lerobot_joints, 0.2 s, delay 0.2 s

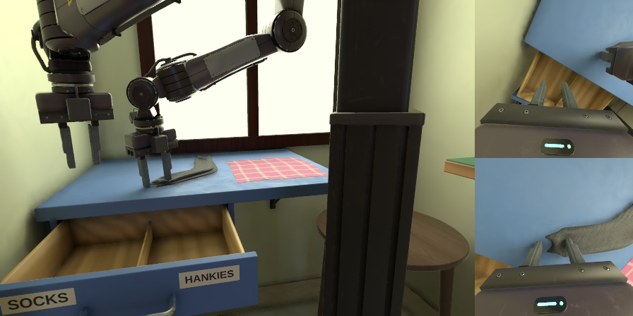R joints 4 -1 -47 68 14 -74 51, 358 3 756, 4 -10 -99, -29 -95 9, 48. L joints -18 3 -3 103 -23 -79 0, 362 179 842, 8 -5 -100, -45 -89 1, 30. Torso joints 895. Base. Camera -121 486 941, 46 -87 -21, -89 -46 -3
{"right_j1.pos": 3.9, "right_j2.pos": -1.3, "right_j3.pos": -47.0, "right_j4.pos": 67.7, "right_j5.pos": 13.9, "right_j6.pos": -73.6, "right_j7.pos": 50.8, "right_grip.pos": 43, "left_j1.pos": -18.0, "left_j2.pos": 3.3, "left_j3.pos": -3.4, "left_j4.pos": 102.9, "left_j5.pos": -23.0, "left_j6.pos": -79.1, "left_j7.pos": 0.5, "left_grip.pos": 27, "t1.pos": 894.7, "forward.pos": 0.0, "left.pos": 0.0, "turn_left.pos": 0.0}

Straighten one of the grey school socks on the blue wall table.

{"right_j1.pos": 4.4, "right_j2.pos": -1.8, "right_j3.pos": -47.2, "right_j4.pos": 66.1, "right_j5.pos": 13.9, "right_j6.pos": -72.9, "right_j7.pos": 50.9, "right_grip.pos": 32, "left_j1.pos": -17.9, "left_j2.pos": 3.2, "left_j3.pos": -3.3, "left_j4.pos": 102.7, "left_j5.pos": -23.0, "left_j6.pos": -79.1, "left_j7.pos": 0.4, "left_grip.pos": 27, "t1.pos": 894.5, "forward.pos": 0.0, "left.pos": 0.1, "turn_left.pos": 0.0}
